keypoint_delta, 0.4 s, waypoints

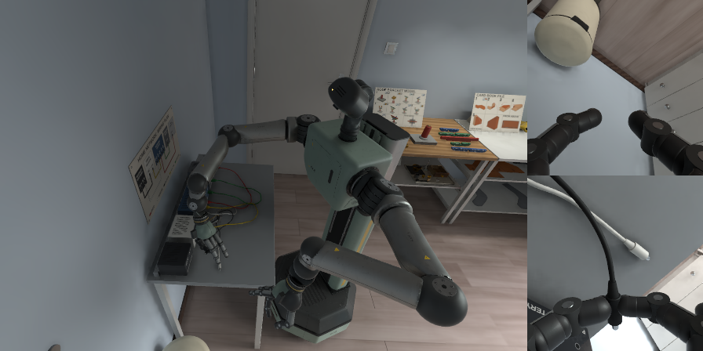R -182 950 653, 16 93 -32, 78 -32 -53, 4, tips 0 -12 128, 23 80 145, 0 9 130, -23 77 145. L 75 878 366, -35 90 -26, 61 1 -79, 22, tips 0 20 145, 23 -102 129, 0 -19 146, -23 -102 129. Base. Camera 1016, 3 63 78, 100 -5 0

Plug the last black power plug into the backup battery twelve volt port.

R507502493495496486480497483t500519487i500501500m500470474r500500500 L500500500503500496498500503t500500500i500500500m500501500r500500500 B500500500
